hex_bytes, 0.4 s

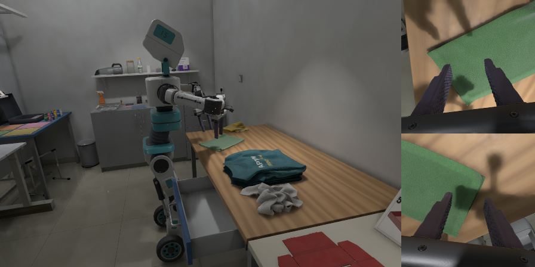R 100 465 1464, -3 98 18, -53 14 -84, 54. L 30 465 1620, 21 97 -13, 87 -13 48, 56. Base. Camera 1381, -1 29 96, 100 5 0

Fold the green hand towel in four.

89281D86781C71DADE8A976E5EC8587A87FD567909800800800
